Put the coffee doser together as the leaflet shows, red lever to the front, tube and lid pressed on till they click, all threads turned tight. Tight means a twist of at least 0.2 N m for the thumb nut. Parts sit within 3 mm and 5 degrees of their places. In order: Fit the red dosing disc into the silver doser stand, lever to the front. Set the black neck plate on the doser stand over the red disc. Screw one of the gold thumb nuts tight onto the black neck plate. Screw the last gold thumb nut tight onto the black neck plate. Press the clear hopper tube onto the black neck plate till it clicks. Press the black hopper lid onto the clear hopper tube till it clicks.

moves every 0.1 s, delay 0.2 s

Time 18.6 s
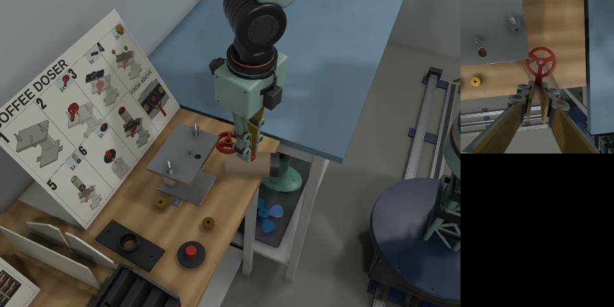C550 R510680403500600502562498579012e570495417

R507524470498489500500
R503533483498491500500
R500532494498494500500
R500525499498496500500
R500514501
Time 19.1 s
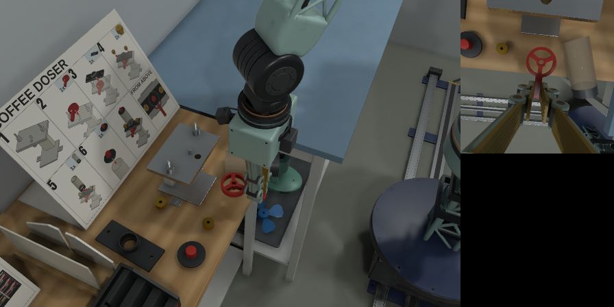C550 R514689383501600502544498590012e569502403

R500507501
hold
hold
hold
hold
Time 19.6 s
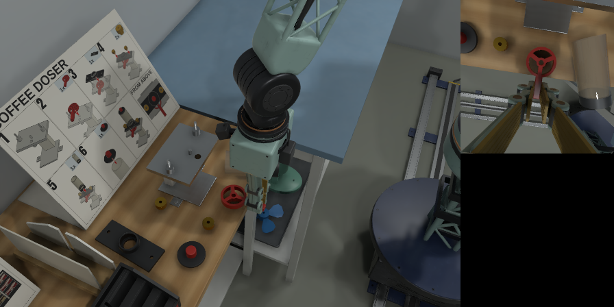C550 R514696382500600500541500591012e565506402

R500502500
R500503500
R499505500
R500506500
R500506500
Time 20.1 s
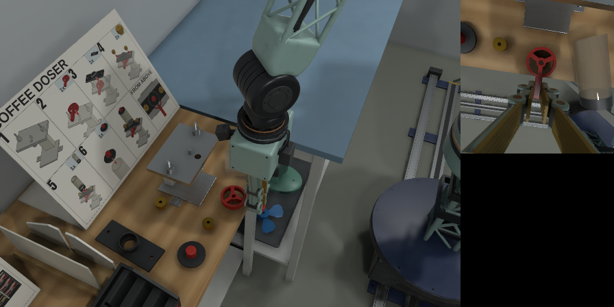C550 R514697382501600500541499591012e564507402

R500505500500500500520
hold
hold
hold
hold
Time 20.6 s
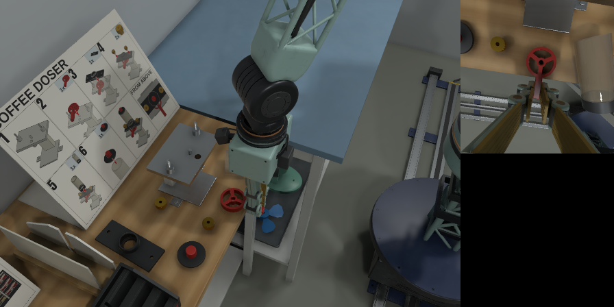C550 R514699382501600500541499591012e563509401

hold
hold
hold
hold
hold
hold
